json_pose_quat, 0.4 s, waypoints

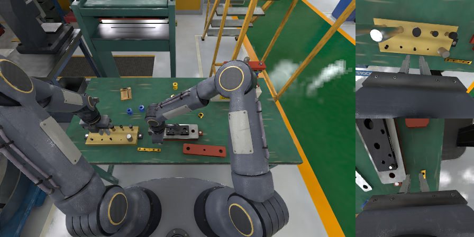R 376 88 70, 0 -1 -100, -100 4 0, 22. L 397 361 111, -1 0 -100, 0 -100 0, 24. Base. Head 0 56. Camera 45 2 764, 56 0 -83, 0 -100 0
{"right": {"position": [0.376, 0.088, 0.070], "rotation": [0.002, 0.694, -0.720, 0.002], "gripper": 0.022}, "left": {"position": [0.397, 0.361, 0.111], "rotation": [0.000, 1.000, -0.002, -0.004], "gripper": 0.024}, "base": [0.000, 0.000, 0.000], "head": [0.000, 0.979]}

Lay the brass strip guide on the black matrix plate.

{"right": {"position": [0.350, 0.152, 0.060], "rotation": [0.002, 0.689, -0.725, 0.000], "gripper": 0.036}, "left": {"position": [0.399, 0.362, 0.108], "rotation": [-0.001, 1.000, 0.003, -0.002]}, "base": [-0.001, 0.000, 0.000]}
